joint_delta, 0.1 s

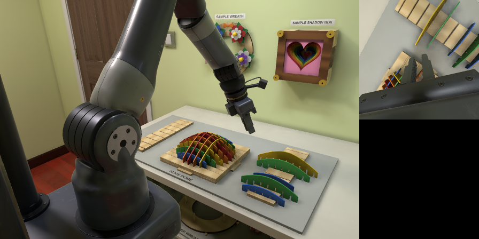R joints 0 41 91 -26 33 59, 569 -54 145, 29 -24 -93, -63 -78 1, 14. Torso joints 575. Base. Camera -180 -404 518, 69 61 -38, 64 -76 -5

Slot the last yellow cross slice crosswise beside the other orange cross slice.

R516527464479535586500 B500500500
